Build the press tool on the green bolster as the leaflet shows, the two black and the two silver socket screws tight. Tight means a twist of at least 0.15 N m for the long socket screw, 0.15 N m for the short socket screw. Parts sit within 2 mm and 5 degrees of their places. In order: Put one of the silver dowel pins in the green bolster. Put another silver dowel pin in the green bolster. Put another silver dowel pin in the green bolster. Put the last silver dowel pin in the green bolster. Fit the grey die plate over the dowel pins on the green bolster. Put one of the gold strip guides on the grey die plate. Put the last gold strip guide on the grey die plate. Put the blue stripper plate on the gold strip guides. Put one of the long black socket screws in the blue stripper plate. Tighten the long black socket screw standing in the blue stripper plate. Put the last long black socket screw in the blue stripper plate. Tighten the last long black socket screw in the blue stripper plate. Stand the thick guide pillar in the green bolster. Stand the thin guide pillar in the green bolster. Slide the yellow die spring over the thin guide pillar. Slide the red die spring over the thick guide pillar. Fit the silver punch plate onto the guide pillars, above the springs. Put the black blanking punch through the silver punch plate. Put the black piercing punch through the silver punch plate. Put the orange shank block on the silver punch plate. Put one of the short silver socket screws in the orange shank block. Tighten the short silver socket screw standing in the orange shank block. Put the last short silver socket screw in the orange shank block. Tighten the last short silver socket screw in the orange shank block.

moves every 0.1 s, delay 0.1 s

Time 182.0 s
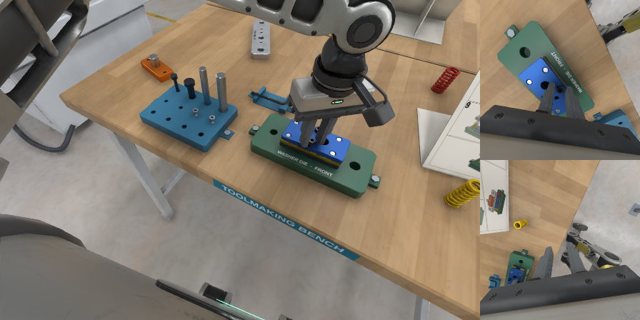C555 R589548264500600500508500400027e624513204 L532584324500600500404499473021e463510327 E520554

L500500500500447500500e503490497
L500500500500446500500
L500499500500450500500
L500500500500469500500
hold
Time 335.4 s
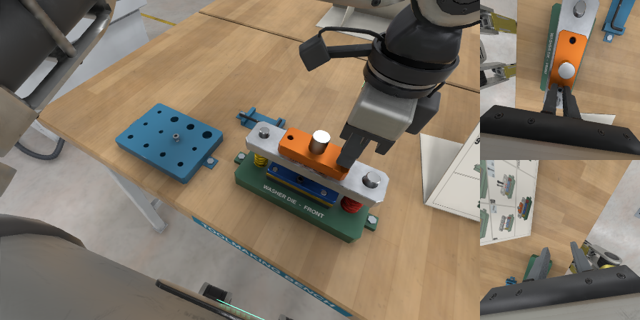C555 R589548264500600500508500400041e624514204 L536566302499600500561501579012e469511325 E520554

L500500500500556500500
L500501500500556500500
L500501500500555500500
L500501500500555500500e501502500
L500501500500555500500
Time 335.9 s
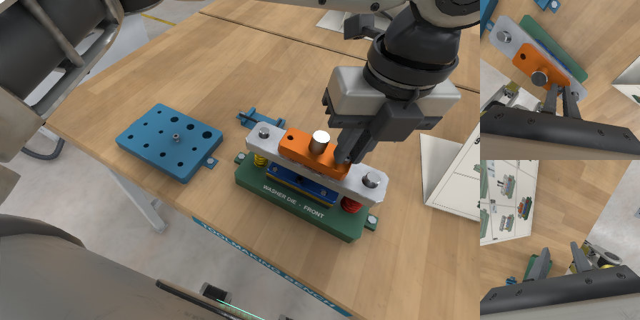C555 R589548264500600500508500400041e624514204 L536566302499600500599501487012e469515326 E520554

L500501500500555500500
L500501500499556500500
L500501500499556500500
L500501500500555500500e501503500
L500501500500549499500
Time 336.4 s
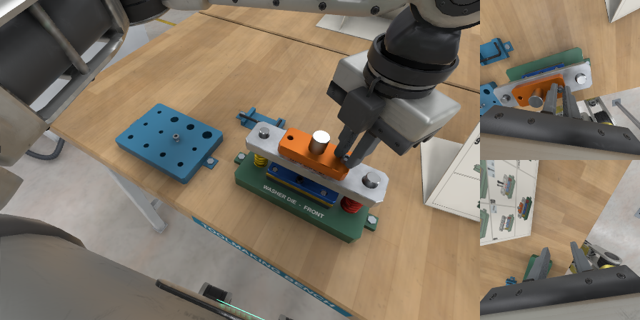C555 R589548264500600500508500400041e624514204 L536566301499600500538500408012e469518326 E520554

L500501500500521500500
L500500500500489500510
L500500500500464500509
L500500500500451500500e498494500
L500500500500446500500
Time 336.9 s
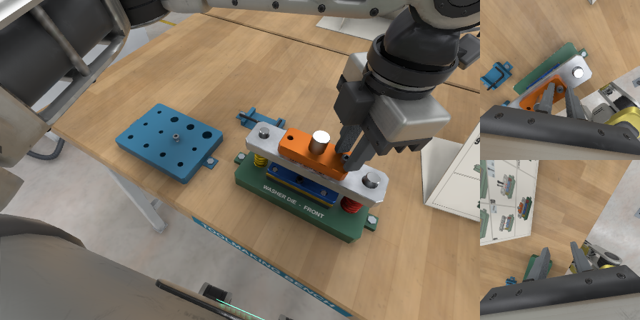C555 R589548264500600500508500400041e624514204 L536566301500600500533500406021e469517326 E520554

L500500501500445500500
L500500500500445500500
L500500500500446501500e500493499
L500500499500446501500
L500500500500445500500
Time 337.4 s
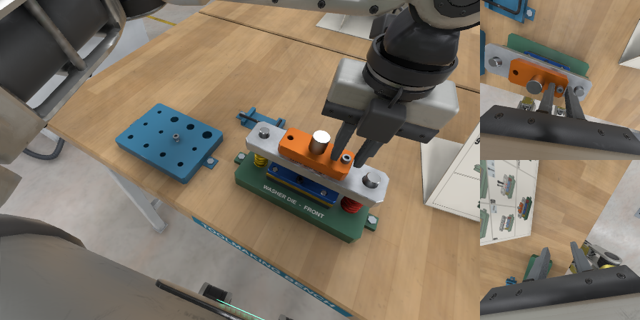C555 R589548264500600500508500400041e624514204 L536566301499600500595501469021e469515326 E520554

L500500500500445500500e499492499
L500499500500446500500
L500499500500446500500
L500500500500445500500
L500500500500445501500
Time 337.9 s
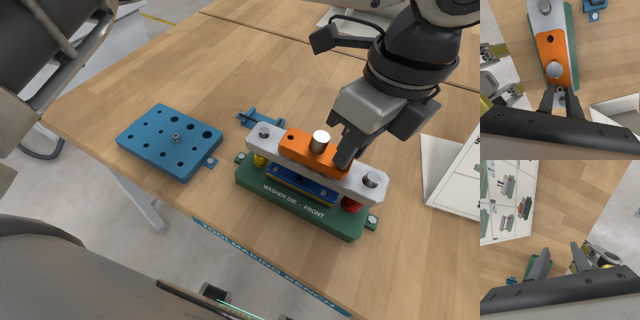C555 R589547264500600500508500400041e624514204 L536566301500600500576501566021e468512326 E520554

L500500500500446501500e500491498
L500500500500446500500
L500500500500445500500
L499500500500445500500e499491498
L500500500500445500500
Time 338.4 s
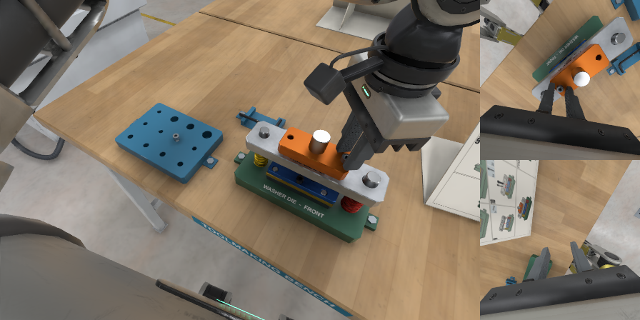C555 R589547264500600500508500400041e624514204 L536566301499600500483500598021e468508325 E520554

L500500500500446500500
L500500500500446500500e500490497
L500500500500445500500
L500500499500445500500
L500500500500446500500e501488496
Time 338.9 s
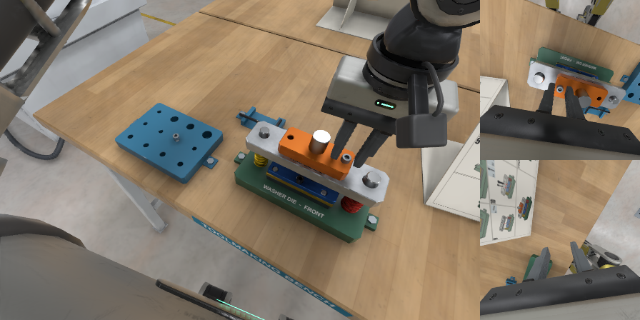C555 R589547264500600500508500400041e624514204 L536566302500600500407500536021e468503323 E520554

L500500500500446500500
L500499500500445500500
L500500500500449500500e501489495
L500500500500468500500
hold
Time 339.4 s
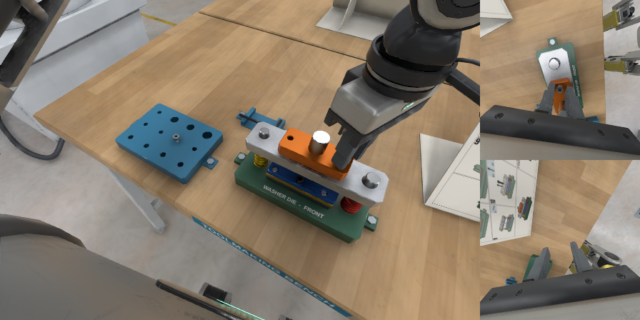C555 R589548264500600500508500400041e624514204 L536566301500600500420500440021e468497321 E520554

L500500500
L500500500500500500500
hold
L500500500
L500500500500504500479
L500500500500523500500
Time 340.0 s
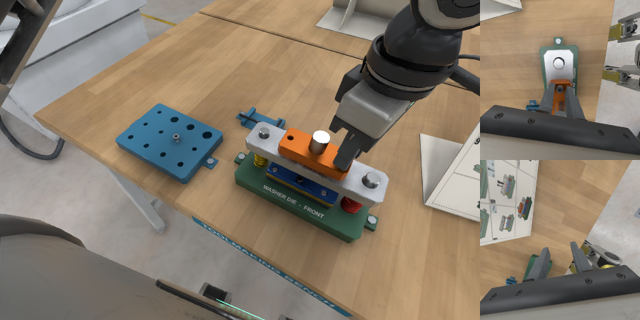C555 R589548264500600500508500400041e624514204 L536566301500600500426500433021e469496321 E520554

L500500500500543500500
L500500500500553500500e500510504
L500500500500554500500
L500500501500554500500
L500500501500555500500
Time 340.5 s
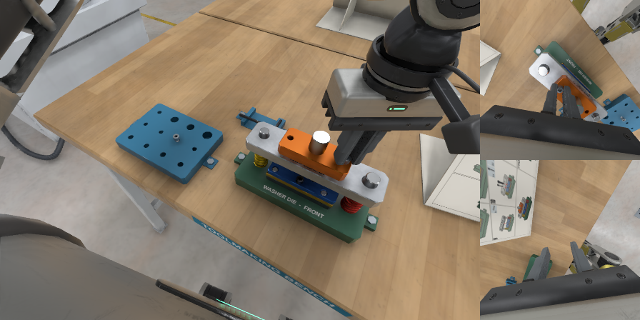C555 R589548264500600500508500400041e624514204 L536566301500600500401500510012e468501323 E520554

L500500501500555500500e500507502
L500500500500554500500
L500500500500554500500
L501500500500553500500
L501500500500546500500
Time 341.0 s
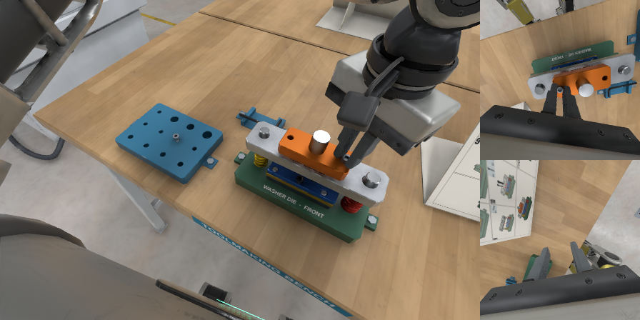C555 R589548264500600500508500400041e624514204 L536566301499600500466500594012e468508325 E520554

L501500500500538499500e500504501
L501500500500534499500
L501500500500533500500
L501500500500533500500
L501500500500533499500
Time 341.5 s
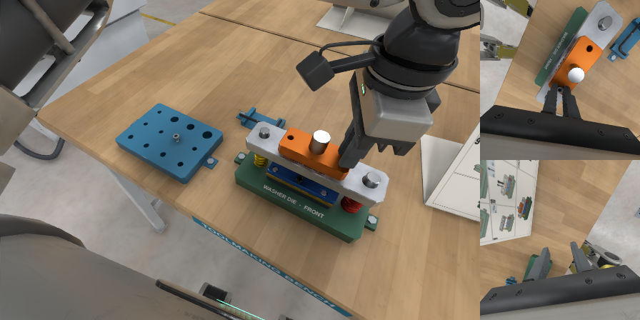C555 R589548264500600500508500400041e624514204 L536566302499600500526500597012e468510325 E520554

L501500500500533499500e500500500
L501500500500533500500
L501500500501534500500
L500500500500532500500
L500500500500524500500
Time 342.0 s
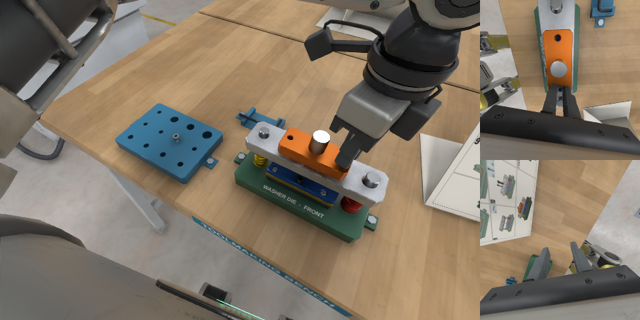C555 R589548264500600500508500400041e624514204 L536566301500600500578500563013e469512326 E520554

L500500500500516499500
L500500500500512499500
L500500501500511500500
L500500500500511500500
L500500500501512500500
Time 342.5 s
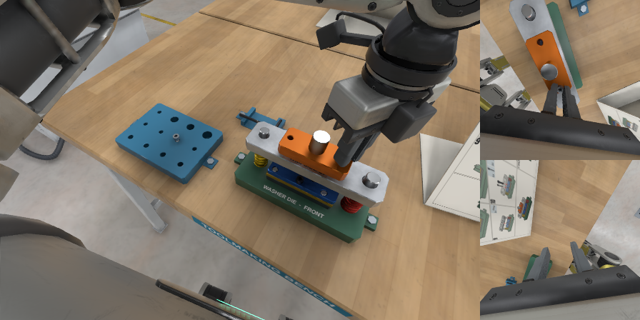C555 R589548264500600500508500400041e624514204 L536566301500600500592500538011e468513326 E520554

L500500500501520500500
L500500500500528500500
L500500500500532500500e500501500
L500500500500532500500
L500500500500492500500
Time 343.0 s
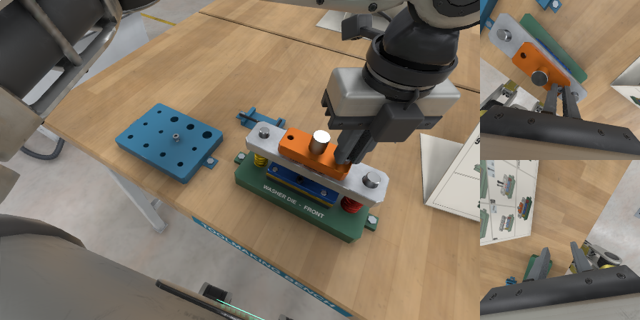C555 R589547264500600500508500400041e624514204 L536566302500600500599500488012e469514326 E520554

hold
hold
hold
hold
L500500500500511500500
L500500500500523500500
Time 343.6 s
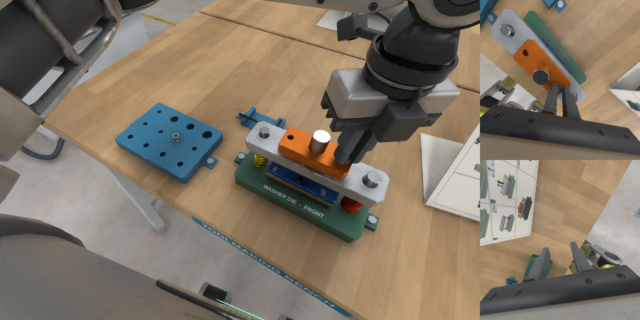C555 R589547264500600500508500400041e624514204 L536566302500600500600500507011e469514326 E520554

L500500500500528500500
L500500500500526500500
L500500500500516500500
hold
hold
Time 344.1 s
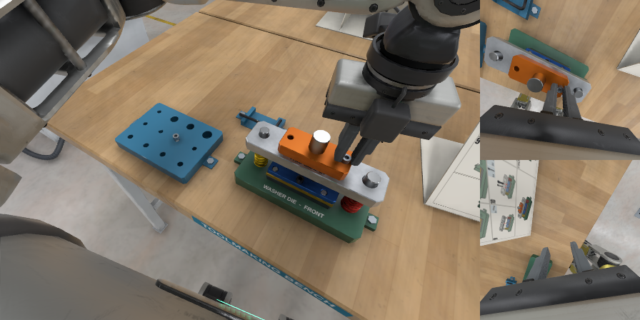C555 R589547264500600500508500400041e624514204 L536566302500600500594500467012e469516326 E520554

L500500499500500500510
L500500499500500500509
hold
hold
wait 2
L498486501500497500500
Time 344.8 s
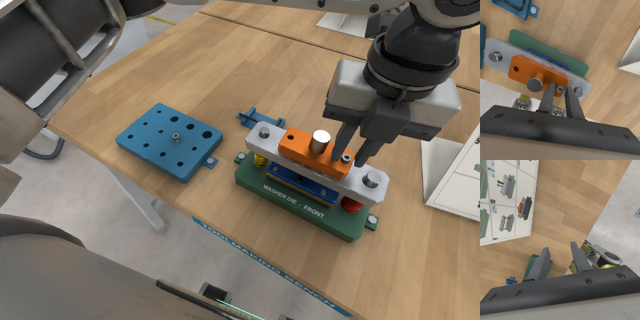C555 R589547264500600500508500400041e624514204 L536566301500600500594500467021e469516326 E520554

L494472503500493500503
L482467509500489500500
L467470514500485500500e465483505
L455481520500482500500e453489506
L449493522500480500503e445499505
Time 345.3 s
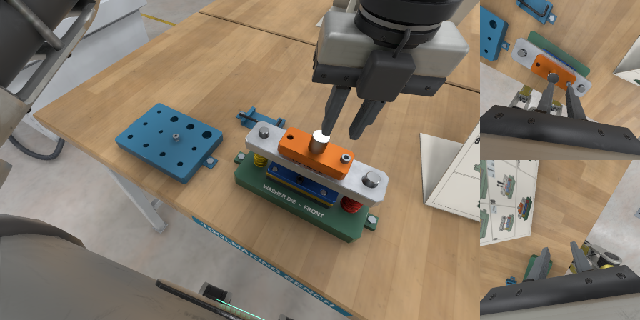C555 R589548264500600500508500400041e624514204 L528553305500600500598500482024e460510327 E520554

L447499523499479501500e443503501
L447500524499478501500
L447501524500478501500
L446501523500477500500
L447502523500477500500
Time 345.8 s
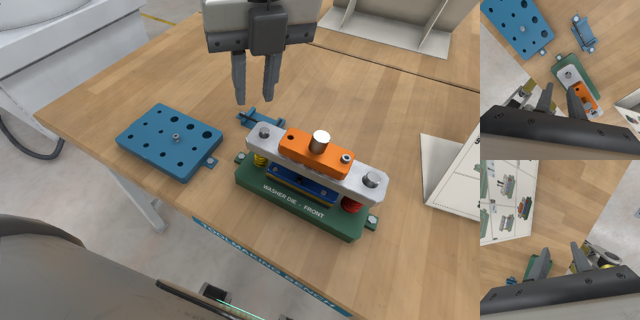C555 R589548264500600500508500400041e624514204 L500551318500600500598500522027e430511327 E520554

L448504523500477501500e450506479
L450513522500478501500
L454523520500478501500
L463537516500479501500
L474547512500480500500
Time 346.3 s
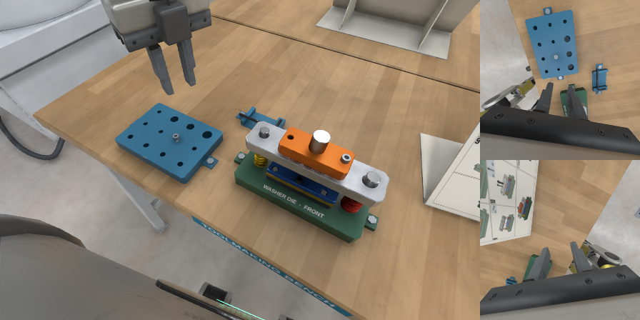C555 R589547264500600500508500400041e624514204 L472557330500600500579500561027e403517315 E520554

L486552507500481500500
L494552503500483500500
L499543500501488500500e499510499
L500532500501492500500
L500523500500495500500
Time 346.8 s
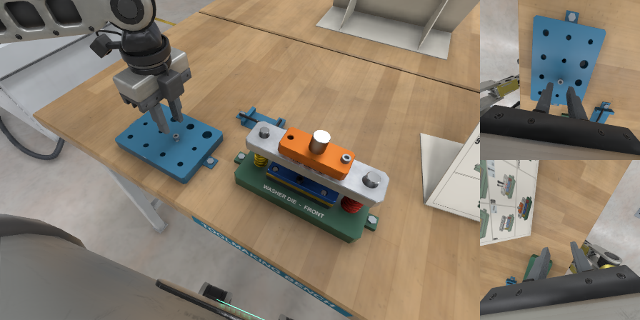C555 R589547264500600500508500400041e624514204 L465585333500600500554500584027e396527310 E520554

L500517500
L500510500
L500504500
L500501500
hold
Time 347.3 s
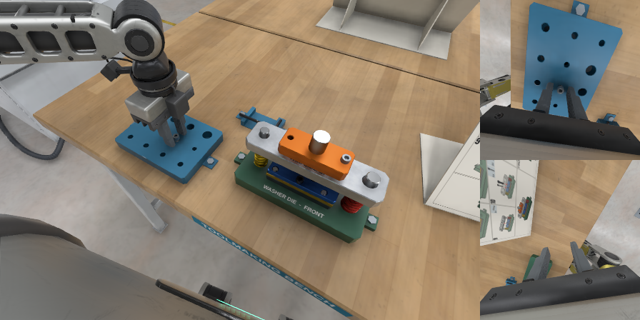C555 R589548264500600500508500400041e624514204 L465591333500600500552500586027e397528310 E520554

hold
L501500500500500500473
hold
L500500500500500501500
hold
hold
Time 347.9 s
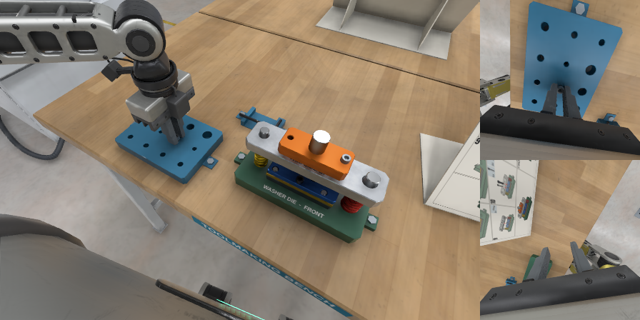C555 R589548264500600500508500400041e624514204 L465591333500600500552500586013e397528311 E520554

L500488500
L501474500500497500500
L508464497500483500500
L516461494500468500500
L526467491500459500500e518485515
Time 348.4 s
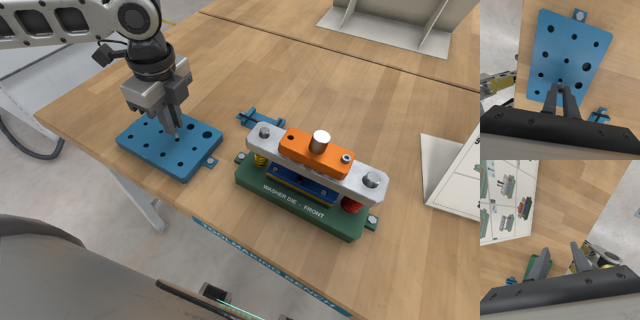C555 R589547264500600500508500400041e624514204 L466582333500600500542500591013e398526311 E520554

L533475488500455500500
L535480486499454500500
L535481487499454499500
L534482488500453499500
L533482487500453500500e530484513
